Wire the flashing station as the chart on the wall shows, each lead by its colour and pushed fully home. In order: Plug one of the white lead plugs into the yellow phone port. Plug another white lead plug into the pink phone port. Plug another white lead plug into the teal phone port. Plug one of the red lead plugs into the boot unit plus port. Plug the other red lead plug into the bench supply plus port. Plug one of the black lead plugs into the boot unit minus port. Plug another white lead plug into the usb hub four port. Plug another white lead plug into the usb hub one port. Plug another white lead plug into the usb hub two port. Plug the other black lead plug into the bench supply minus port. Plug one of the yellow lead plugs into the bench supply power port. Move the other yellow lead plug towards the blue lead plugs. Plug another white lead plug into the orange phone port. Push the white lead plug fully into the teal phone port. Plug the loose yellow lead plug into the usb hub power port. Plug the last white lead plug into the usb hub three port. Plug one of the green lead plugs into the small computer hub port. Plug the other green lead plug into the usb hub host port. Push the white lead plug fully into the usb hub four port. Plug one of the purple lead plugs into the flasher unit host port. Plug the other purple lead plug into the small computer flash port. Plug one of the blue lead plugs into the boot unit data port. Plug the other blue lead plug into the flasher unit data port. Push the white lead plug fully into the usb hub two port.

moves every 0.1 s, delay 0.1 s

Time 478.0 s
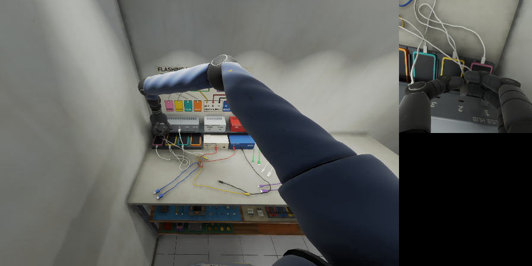C540 R435655432501600502401501488003t500485659i515507659m485515661e522535375

Ri500499499
Rt500504498i500499499m500495498
Ri500499499
R499499498
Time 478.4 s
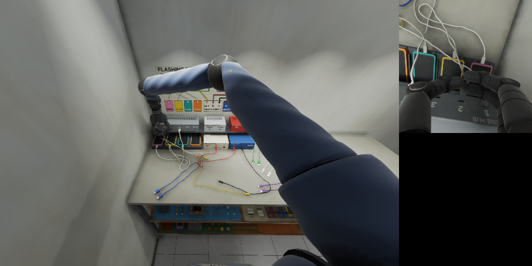C540 R435655432501600502401501488001t500486659i515506659m485513661e522535375

hold
hold
R500499500500501505500
R500500501500503511500
R502500502500503515500t500505497i500498499m500494497
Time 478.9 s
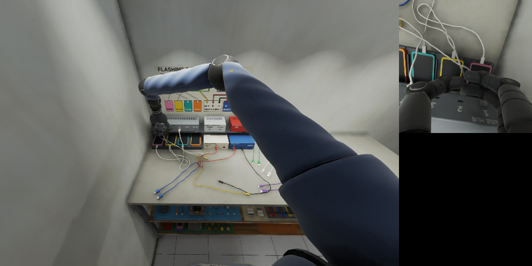C540 R434655432498600502401499488001t500486659i515506659m485513661e526536376

R502499502501503516500t500506497i500497499m500493497e548513509
R502499501501503516500t500507496i500496498
R500500500501503516500t500507496i500496498m500492496
R500500501501503516500t500508496i500496498m500491496
